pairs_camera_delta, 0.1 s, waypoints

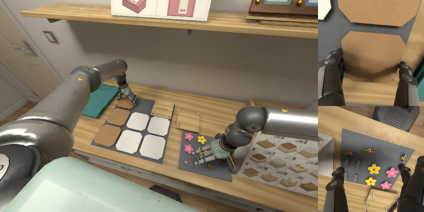R 267 247 564, 1 65 76, -99 10 -7, 126, tips 0 -76 145, 23 102 129, 0 74 146, -23 101 131. L -247 -41 913, 1 66 75, -97 -18 17, 126, tips 0 78 144, 23 -72 147, 0 -72 147, -23 -72 147. Base. Head 19 49. Camera 690, 0 -66 -75

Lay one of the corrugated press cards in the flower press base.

R: position x=-1 y=+0 z=+0 rotation rx=-0.2 ry=+0.2 rz=+0.1 thumb thumb_x=+0 thumb_y=+0 thumb_z=-1 index index_x=+0 index_y=-1 index_z=+0 middle middle_x=+0 middle_y=+0 middle_z=+0 ring ring_x=+0 ring_y=+2 ring_z=-2 | L: position x=+0 y=-16 z=-18 rotation rx=-0.3 ry=-0.3 rz=+0.3 grip=-9 thumb thumb_x=+0 thumb_y=-4 thumb_z=+2 index index_x=+0 index_y=+4 index_z=+1 middle middle_x=+0 middle_y=+3 middle_z=+1 ring ring_x=+0 ring_y=+4 ring_z=+1 | base forward=+0 left=+0 turn_left=+0.0 | head pan=-0.6 tilt=-0.1
